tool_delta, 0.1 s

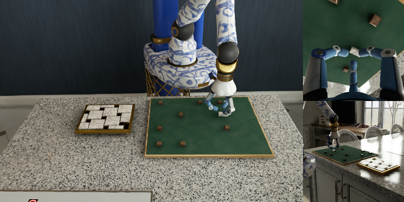R 246 657 871, 1 100 0, 99 -1 -14, 28, tips 0 -22 132, 19 11 133, -19 11 133. Base. Camera 694, -3 56 82, 100 5 0

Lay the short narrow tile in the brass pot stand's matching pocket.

R500502502500500499501t500500500i501500500m500500500 B500500500
